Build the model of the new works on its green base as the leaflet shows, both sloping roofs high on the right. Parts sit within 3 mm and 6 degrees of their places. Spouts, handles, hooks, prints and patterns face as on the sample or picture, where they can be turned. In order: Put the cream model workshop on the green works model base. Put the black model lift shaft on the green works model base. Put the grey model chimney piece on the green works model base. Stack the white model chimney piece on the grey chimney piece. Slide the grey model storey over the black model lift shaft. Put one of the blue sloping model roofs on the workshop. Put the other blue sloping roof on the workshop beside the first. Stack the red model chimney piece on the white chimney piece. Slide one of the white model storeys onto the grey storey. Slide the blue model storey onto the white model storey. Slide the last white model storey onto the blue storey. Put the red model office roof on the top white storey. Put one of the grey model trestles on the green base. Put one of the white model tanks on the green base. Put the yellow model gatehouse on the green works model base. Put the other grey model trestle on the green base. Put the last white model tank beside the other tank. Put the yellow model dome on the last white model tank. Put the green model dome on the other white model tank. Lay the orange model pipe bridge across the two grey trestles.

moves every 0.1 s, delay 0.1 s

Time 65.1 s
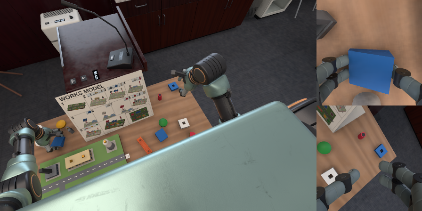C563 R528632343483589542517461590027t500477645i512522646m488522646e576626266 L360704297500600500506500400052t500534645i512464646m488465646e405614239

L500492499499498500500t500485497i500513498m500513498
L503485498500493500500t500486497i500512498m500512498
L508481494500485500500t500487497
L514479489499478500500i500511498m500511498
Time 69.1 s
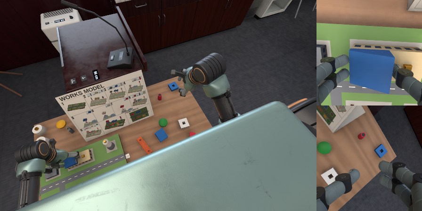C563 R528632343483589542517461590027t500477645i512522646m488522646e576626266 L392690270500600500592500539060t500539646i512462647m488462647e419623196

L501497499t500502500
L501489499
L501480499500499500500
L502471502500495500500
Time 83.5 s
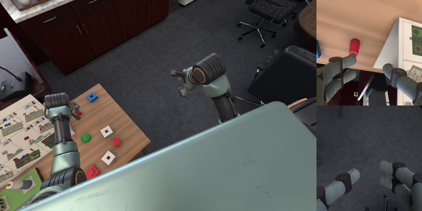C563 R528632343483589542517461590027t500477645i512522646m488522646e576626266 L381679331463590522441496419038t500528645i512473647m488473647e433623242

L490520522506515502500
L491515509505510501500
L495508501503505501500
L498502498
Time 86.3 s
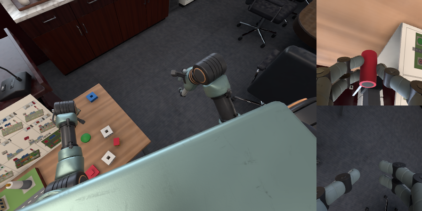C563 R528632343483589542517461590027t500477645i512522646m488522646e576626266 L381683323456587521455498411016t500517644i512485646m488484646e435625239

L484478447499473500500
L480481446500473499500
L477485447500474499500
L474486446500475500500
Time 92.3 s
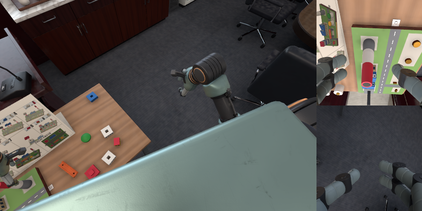C563 R528632343483589542517461590027t500477645i512522646m488522646e576626267 L356662256474594479566501425067t500543645i512459646m488459646e392606192

L546520536513502485500
L545522535513502485500
L546523535513502485500
L546522535511502487500
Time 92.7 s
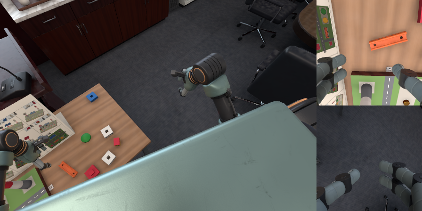C563 R528632343483589542517461590027t500477645i512522646m488522646e576626266 L377672273495600497564501423067t500543645i512458646m488458646e404617199

L546521535509502489500
L548521536508502491500
L548521536507501492500
L546520535506501493500
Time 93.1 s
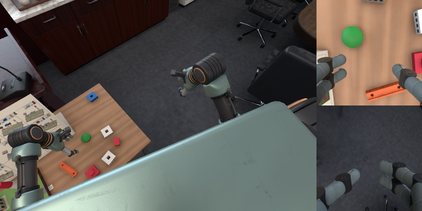C563 R528632343483589542517461590027t500477645i512522646m488522646e576626266 L398682289513599511562501422067t500543645i512458646m488458646e419625209

L547521535505501493500
L542519531504501495500
L537516527504501496500
L527513520503501496500
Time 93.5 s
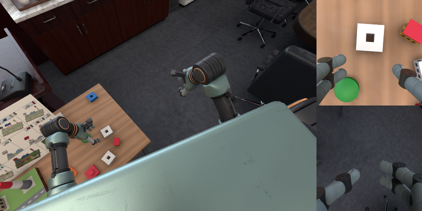C563 R528632343483589542517461590027t500477645i512522646m488522646e576626266 L418691305523596518561500421067t500543645i512458646m488458646e435629221

L516509511502501497500
L507504504
L501500500501500499500
hold
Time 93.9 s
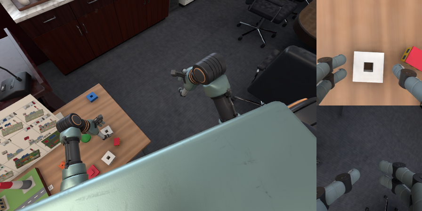C563 R528632343483589542517461590027t500477645i512522646m488522646e576626266 L426695311527594520560500420067t500543645i512458646m488458646e440628226

hold
hold
hold
hold
L499500498
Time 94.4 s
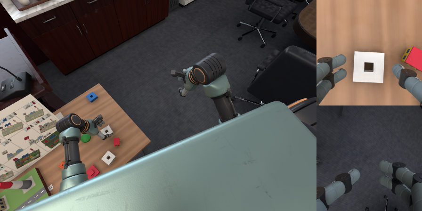C563 R528632343483589542517461590027t500477645i512522646m488522646e576626266 L426695311527594521560500420067t500543645i512458646m488458646e440628226

hold
hold
hold
L500508499t500491500i500508500m500508500
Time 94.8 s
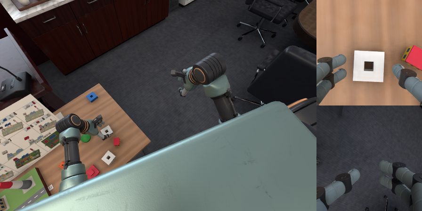C563 R528632343483589542517461590027t500477645i512522646m488522646e576626266 L426695311527594521560500420067t500543645i512458646m488458646e439628226

L499516499t500497500i500502500m500502500
L499517500t500489499i500509500m500509500
L500514500t500495500i500505500m500505500
L500508499t500495500
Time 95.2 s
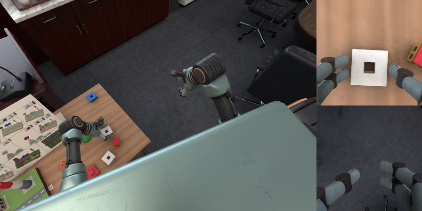C563 R528632343483589542517461590027t500477645i512522646m488522646e576626266 L426701311527594520560500420058t500538645i512463647m488463646e439628227

Lt500499500i500501500m500501500
Lt500489498i500507499m500507499
Lt500480495i500514497m500514497
Lt500477493i500518496m500518496
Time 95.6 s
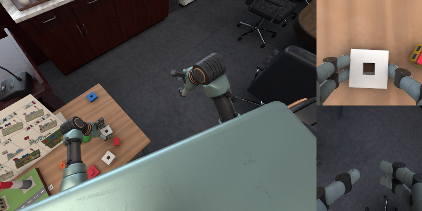C563 R528632343483589542517461590027t500477645i512522646m488522646e576626266 L425703311527594521560500420050t500533645i512466647m488466646e438628228

Lt500480495i500516497m500516497
L501499499t500482495
L501494499t500484496i500515497m500515497
L499488497500501500500i500514497m500514497
L494481491501502501500t500485497m500513498
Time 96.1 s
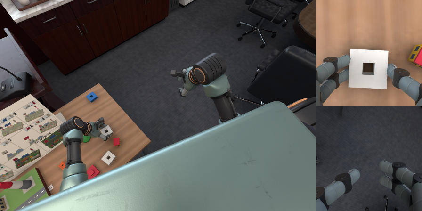C563 R528632343483589542517461590027t500477645i512522646m488522646e576626266 L426702311527594520560500420048t500532645i512466646m488466646e439628227

L489478482502503502500i500513498
L482471471504505502500
L475466462506507502500i500512498m500512498
L471464455509510504500t500485496
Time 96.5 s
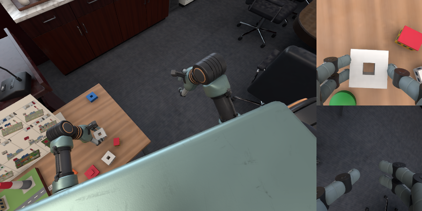C563 R527632343483589542517461590027t500477645i512522646m488522646e576626266 L419691301526594523555506416049t500533645i512467646m488467646e436629217

L471465453511513505500m500511498
L473466455509514507500t500486497i500511498
L477470462506513508500
L483477473503509507500
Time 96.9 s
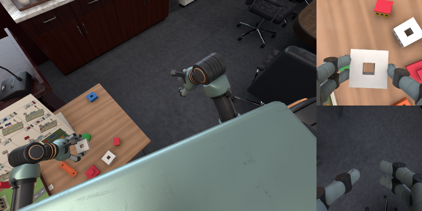C563 R528632343483589542517461590027t500477645i512522646m488522646e576626267 L407676283522592531537522410049t500533645i512467646m488467646e417621190

L489484482501505505500
L496492491
hold
hold
